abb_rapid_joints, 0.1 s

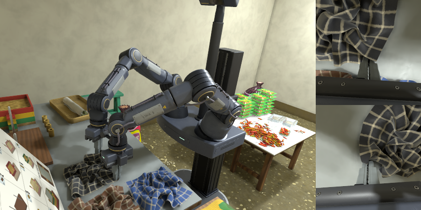R joints -14 63 10 61 -31 63 -84, 602 -15 818, 5 3 -100, 87 48 5, 2. L joints 2 57 16 71 -39 60 -57, 592 141 793, 2 0 -100, -100 -7 -2, 2. Torso joints 446. Base. Camera 904 759 1390, -57 -72 -39, -80 59 7
T_ROB_R: MoveAbsJ [-14.5,63.1,9.8,61.1,-30.6,63.3,-84.5], vmax, fine, tool0;
T_ROB_R: g_MoveTo 1.8;
T_ROB_L: MoveAbsJ [1.6,57.1,15.7,71.4,-39.3,60.3,-56.7], vmax, fine, tool0;
T_ROB_L: g_MoveTo 2.0;
Set_torso [445.7];
Set_base [0.0,0.0,0.0];

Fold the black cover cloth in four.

T_ROB_R: MoveAbsJ [-14.5,62.6,9.7,61.3,-30.4,63.6,-83.9], vmax, fine, tool0;
T_ROB_R: g_MoveTo 2.9;
T_ROB_L: MoveAbsJ [1.5,56.7,15.8,71.5,-39.1,60.7,-56.7], vmax, fine, tool0;
T_ROB_L: g_MoveTo 1.2;
Set_base [0.1,-0.1,0.0];
